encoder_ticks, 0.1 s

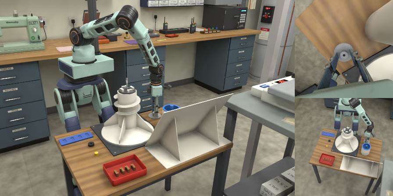R joints -12 65 34 109 -73 32 36, 360 287 25, 0 0 -100, 88 -47 0, 46. Torso joints 403. Base. Camera 1421 -655 737, -71 58 -40, 63 77 1
1908,2786,2433,3289,1222,2409,2458,46,403,0,0,2048

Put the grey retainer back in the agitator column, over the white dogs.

1904,2782,2427,3295,1212,2400,2472,14,403,0,0,2048
